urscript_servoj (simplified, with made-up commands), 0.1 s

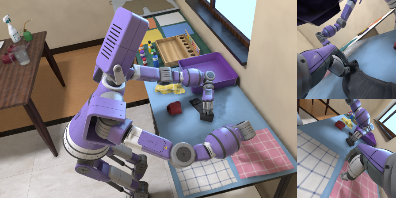R joints 93 25 -58 55 96 -83 -78, 585 -108 854, 0 0 -100, -17 99 0, 48, tips 15 15 124, 21 78 126, 4 79 125, -12 79 122. L joints 81 22 -29 27 100 -101 -113, 540 166 796, -7 -50 -86, 19 84 -50, 3, tips 15 -41 122, 21 -58 124, 4 -59 124, -13 -57 121. Torso joints 405. Base. Camera 302 -881 1876, -6 75 -66, 99 -3 -13
right: servoj([1.6169, 0.4315, -1.0196, 0.9642, 1.6706, -1.4554, -1.3562])
right: rq_move(128)
right: set_thumb([0.015, 0.015, 0.124])
right: set_index([0.021, 0.078, 0.126])
right: set_middle([0.004, 0.079, 0.125])
right: set_ring([-0.012, 0.079, 0.122])
left: servoj([1.4068, 0.3798, -0.5140, 0.4642, 1.7515, -1.7559, -1.9646])
left: rq_move(247)
left: set_thumb([0.015, -0.041, 0.122])
left: set_index([0.021, -0.058, 0.124])
left: set_middle([0.004, -0.059, 0.124])
left: set_ring([-0.013, -0.057, 0.121])
set_torso([0.405])
set_base([0.000, 0.000, 0.0000])

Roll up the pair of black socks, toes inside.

right: rq_move(127)
left: servoj([1.3906, 0.3886, -0.5090, 0.4983, 1.7544, -1.7438, -1.9449])
left: rq_move(255)
left: set_thumb([0.016, -0.043, 0.121])
left: set_index([0.021, -0.056, 0.123])
left: set_middle([0.004, -0.059, 0.123])
left: set_ring([-0.013, -0.056, 0.121])
set_base([0.000, 0.000, -0.0001])
